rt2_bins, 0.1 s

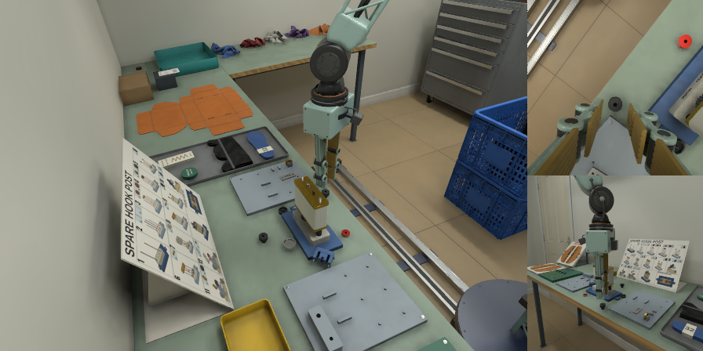R 615 -448 70, 0 1 -100, 86 51 0, 38. Base. Camera 998 182 647, -23 -76 -61, -93 35 -8

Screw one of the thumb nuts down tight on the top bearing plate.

0 128 128 128 128 128 128 201 128 128 128
